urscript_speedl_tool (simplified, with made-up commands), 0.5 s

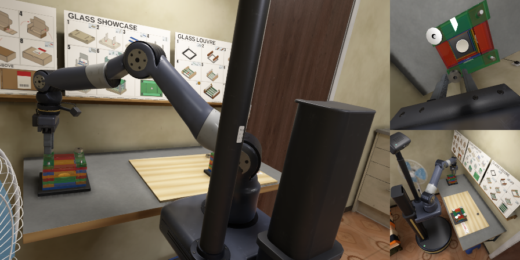R -445 350 838, -1 100 0, 33 0 -94, 36. Base. Camera 463, 3 26 97, 99 -14 0

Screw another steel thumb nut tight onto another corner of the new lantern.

speedl(in_tool([-0.001, 0.000, 0.000, 0.00, 0.00, -2.06]), a=5)
rq_move(171)
set_base([0.000, 0.000, 0.000])
